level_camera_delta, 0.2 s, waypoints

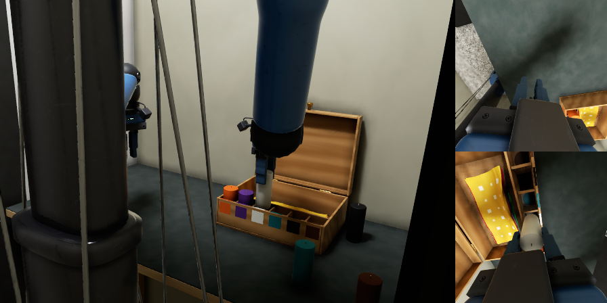R 120 356 1017, 0 100 0, -50 0 -87, 43. L -277 325 1087, 0 100 0, 80 0 60, 18. Base. Camera 527, 1 27 96, 100 -4 0

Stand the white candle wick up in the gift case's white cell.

R500505500499500501491 L501500500500499500500 B500500500
